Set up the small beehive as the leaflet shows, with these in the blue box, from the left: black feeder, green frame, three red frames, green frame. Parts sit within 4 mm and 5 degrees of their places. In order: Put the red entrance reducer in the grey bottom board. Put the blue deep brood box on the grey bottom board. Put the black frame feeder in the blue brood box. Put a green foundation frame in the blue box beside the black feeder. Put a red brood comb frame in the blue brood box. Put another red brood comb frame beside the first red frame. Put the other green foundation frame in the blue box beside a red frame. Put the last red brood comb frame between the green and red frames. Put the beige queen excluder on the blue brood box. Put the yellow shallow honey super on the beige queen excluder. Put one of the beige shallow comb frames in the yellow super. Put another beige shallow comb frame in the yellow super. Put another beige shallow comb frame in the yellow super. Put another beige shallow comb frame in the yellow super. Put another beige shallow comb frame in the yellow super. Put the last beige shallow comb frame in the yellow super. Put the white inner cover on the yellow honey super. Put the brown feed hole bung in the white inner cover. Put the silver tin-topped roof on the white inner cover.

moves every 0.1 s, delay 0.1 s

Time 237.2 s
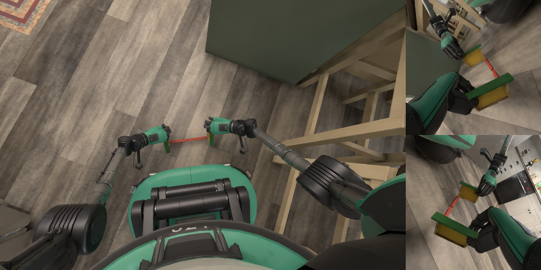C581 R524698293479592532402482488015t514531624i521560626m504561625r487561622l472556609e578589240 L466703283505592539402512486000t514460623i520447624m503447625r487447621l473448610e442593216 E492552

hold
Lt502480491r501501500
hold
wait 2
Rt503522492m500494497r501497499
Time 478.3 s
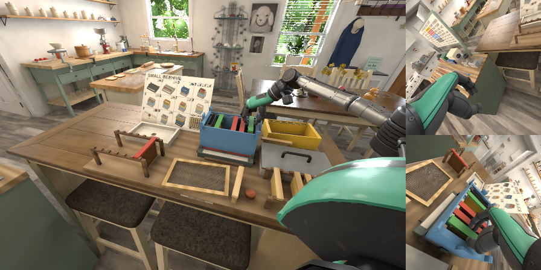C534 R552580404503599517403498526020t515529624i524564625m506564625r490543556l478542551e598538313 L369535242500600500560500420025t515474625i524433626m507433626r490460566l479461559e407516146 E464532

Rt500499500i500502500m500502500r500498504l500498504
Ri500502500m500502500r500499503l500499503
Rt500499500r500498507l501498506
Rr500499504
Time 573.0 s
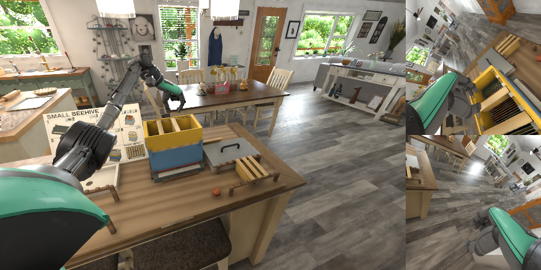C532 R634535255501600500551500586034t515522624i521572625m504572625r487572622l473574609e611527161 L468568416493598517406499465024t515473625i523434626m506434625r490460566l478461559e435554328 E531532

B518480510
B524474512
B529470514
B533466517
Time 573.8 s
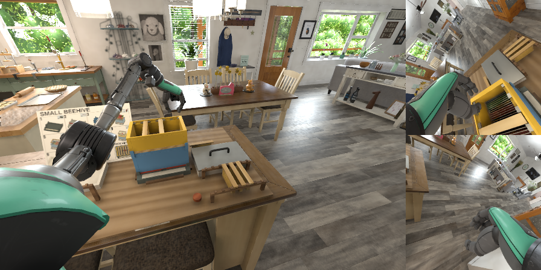C532 R634535255501600500551500586034t515522624i521572625m504572625r487572622l473574609e613527162 L468568416493598517406499465024t515473625i523434626m506434625r490460566l478461559e436554328 E531532

B543455522
B543455522
B542457522
B540459520
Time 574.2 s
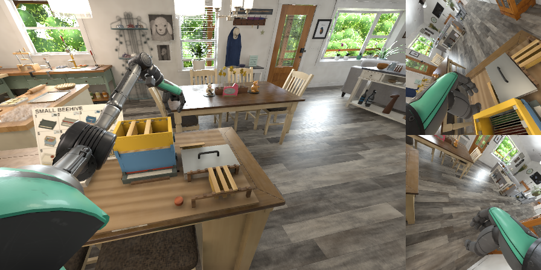C532 R634536255500600500551500586034t515522624i521572625m504572625r487572622l473574609e612527162 L467568416492598517406499465024t515473625i523434626m506434625r490460566l478461559e435554328 E531532

B537461519
B534465518
B530469516
B525473513
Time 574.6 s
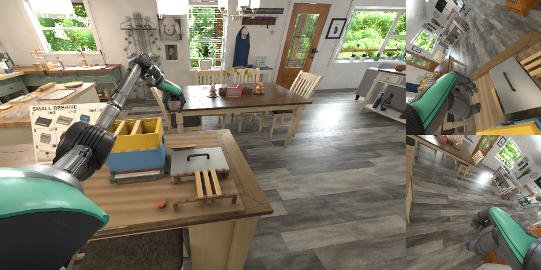C532 R634536255500600500551500586034t515522624i521572625m504572625r487572622l473574609e610527161 L467568416492598517406499465024t515473625i523434626m506434625r490460566l478461559e434554328 E531532

B521478510
B516484508
B510489505
hold
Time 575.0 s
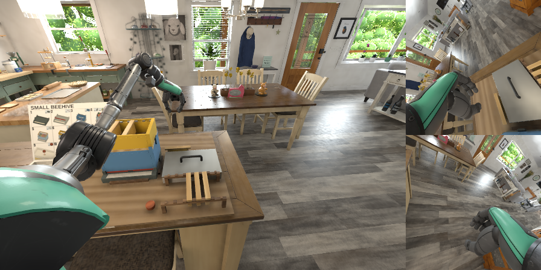C532 R634536255500600500551500586034t515522624i521572625m504572625r487572622l473574609e608527160 L467568415492598517406498465024t515473625i523434626m506434625r490460566l478461559e433554328 E531532

hold
hold
hold
hold
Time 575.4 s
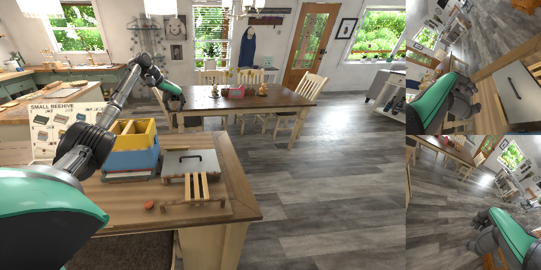C532 R634535255501600500551500586034t515522624i521572625m504572625r487572622l473574609e609527161 L468568416493598517406499465024t515473625i523434626m506434625r490460566l478461559e434554328 E531532

hold
hold
hold
hold
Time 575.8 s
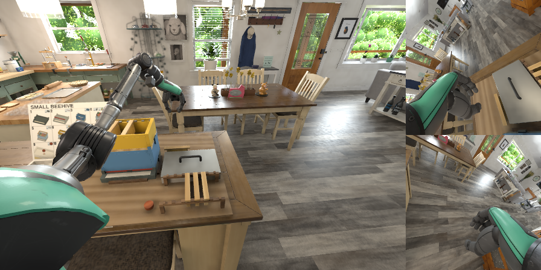C532 R634536255500600500551500586034t515522624i521572625m504572625r487572622l473574609e608527160 L467568415492598517406499465024t515473625i523434626m506434625r490460566l478461559e433554328 E531532

L498505501500496499500t500501500i500498500m500498500
L499512503499491499500t500504500i500496500m500496500
L499518505499487498500
L499522506499484498500
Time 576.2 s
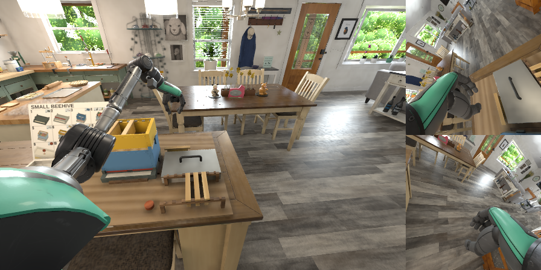C532 R634535255500600500551500586034t515522624i521572625m504572625r487572622l473574609e609527161 L467572416492599515410499457028t515475625i523431626m506431625r490460566l478461559e432557327 E531532

L498524506499483498500
L498524506499482498500
L498525506499482498500
L498525506499482497500
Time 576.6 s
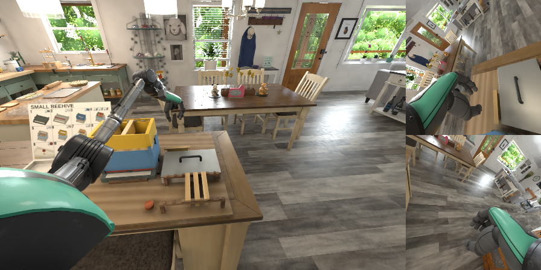C532 R634535255500600500551500586034t515522624i521572625m504572625r487572622l473574609e609527160 L466582419492599511424501435032t515477625i523430626m506430625r490460566l478461559e430563324 E531532

L498524506499482497500
L498525506499482498500
L498525506499482498500
L498524506499482498500
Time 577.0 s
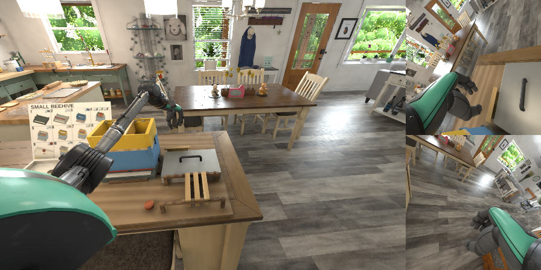C532 R634535255500600500551500586034t515522624i521572625m504572625r487572622l473574609e609527160 L466593421493599507444502417032t515477625i523430626m506430625r490460566l478461559e430568321 E531532

L497524506498482498500
L498525506498482498500
L498525505499483498500
L498525505499483498500
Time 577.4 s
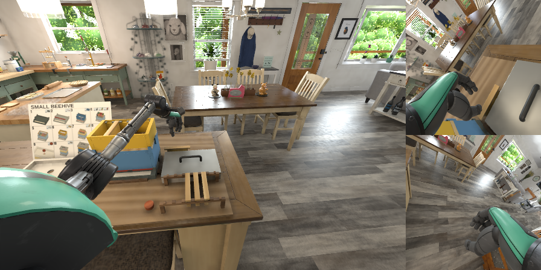C532 R634535255500600500551500586034t515522624i521572625m504572625r487572622l473574609e609527160 L465604424495600503469502405032t515477625i523430626m506430625r490460566l478461559e433571321 E531532

L498525506499482498500
L498523506499482498500
L498521506499484499500
L498519505499486499500
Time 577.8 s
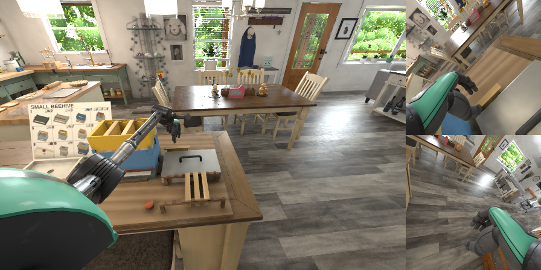C532 R634535255500600500551500586034t515522624i521572625m504572625r487572622l473574609e609527160 L464614426499600500495500400032t515477625i523430626m506430625r490460566l478461559e438573321 E531532

L499515503500489499500
L500510502500493499500
L499505501500496500500
hold
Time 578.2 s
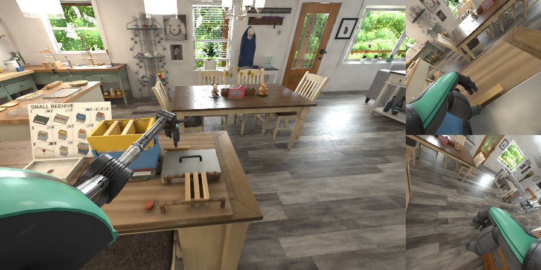C532 R634535255500600500551500586034t515522624i521572625m504572625r487572622l473574609e609527160 L463620428500600499509499400032t515477625i523430626m506430625r490460566l478461559e441574322 E531532

hold
hold
hold
L502508499
L503515498
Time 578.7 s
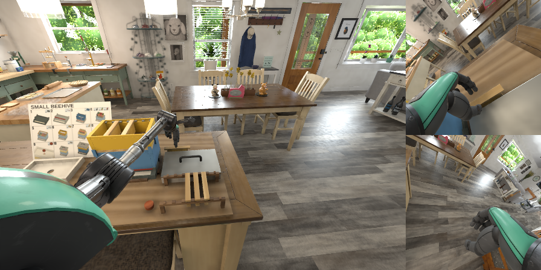C532 R634535255500600500551500586034t515522624i521572625m504572625r487572622l473574609e609527160 L463621428500600500510500401032t515477625i523430626m506430625r490460566l478461559e442574322 E531532

L502517499
L500514500
L500508500
hold
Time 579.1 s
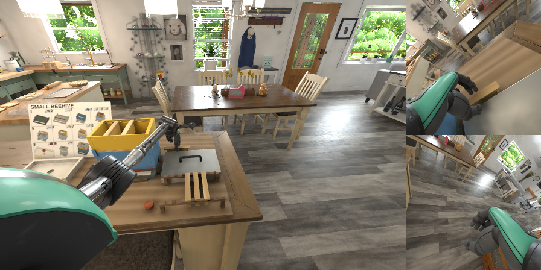C532 R634535255500600500551500586034t515522624i521572625m504572625r487572622l473574609e609527160 L464627427500600500510500401032t515477625i523430626m506430625r490460566l478461559e443575321 E531532

hold
hold
Lt500493500i500507500m500505500
hold
Li500507500m500505500
